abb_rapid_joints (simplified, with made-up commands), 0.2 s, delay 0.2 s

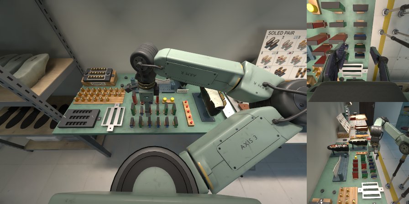R joints 67 107 -66 135 -62 93 -18, 525 33 150, 1 0 -100, -100 -2 -1, 63. Torso joints 619. Base. Head 1 50. Camera 232 1 544, 64 1 -77, 2 -100 0
MoveAbsJ [67.3,107.2,-66.3,135.5,-61.6,93.0,-18.4], v10, fine, tool0;
g_MoveTo 63.1;
Set_torso [619.0];
Set_base [0.0,0.0,0.0];
Set_head [1.2,50.3];

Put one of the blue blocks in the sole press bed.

MoveAbsJ [67.8,103.3,-75.9,141.1,-70.7,88.0,-16.9], v200, fine, tool0;
Set_base [0.0,-0.1,0.0];
